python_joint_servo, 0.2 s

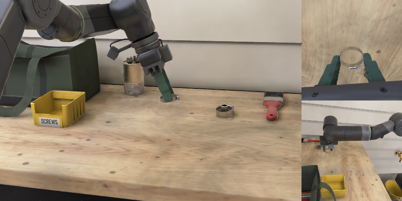R joints -86 60 35 -21 80 -102, 245 715 75, 37 7 -93, -19 98 0, 41. Torso joints 398. Camera 515 -364 403, -27 92 -30, 96 27 -3
arm.servo_j([-1.509, 1.040, 0.612, -0.374, 1.402, -1.782])
arm.gripper.move(0.041)
torso.move(0.398)

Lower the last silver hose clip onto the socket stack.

arm.servo_j([-1.441, 1.071, 0.552, -0.350, 1.284, -2.115])
arm.gripper.move(0.035)
